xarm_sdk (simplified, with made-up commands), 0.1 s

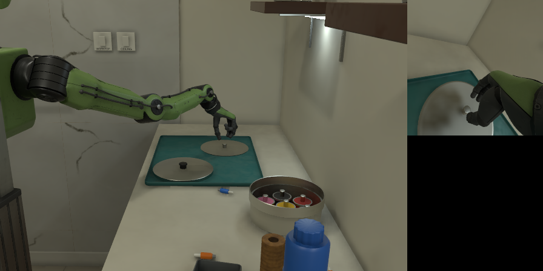R 680 -534 60, 4 -4 -100, 70 -72 5, 32, tips 15 23 125, 24 70 126, 6 71 125, -10 40 66. Base. Camera -909 -824 585, 93 22 -31, 23 -97 1
arm.set_servo_cartesian([680.2, -534.4, 59.9, 177.0, -0.1, 44.3])
arm.set_gripper_position(285)
arm.move_thumb(14.5, 23.4, 124.5)
arm.move_index(24.0, 70.5, 125.7)
arm.move_middle(6.1, 70.7, 125.4)
arm.move_ring(-10.0, 40.3, 66.2)
base.move(0.0, 0.0, 0.0)

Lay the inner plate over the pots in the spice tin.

arm.set_servo_cartesian([680.2, -534.6, 32.6, 177.1, -0.1, 45.3])
arm.set_gripper_position(289)
arm.move_thumb(14.7, 23.1, 124.5)
arm.move_index(24.0, 70.2, 125.7)
arm.move_middle(6.0, 70.3, 125.4)
arm.move_ring(-10.0, 40.3, 65.5)
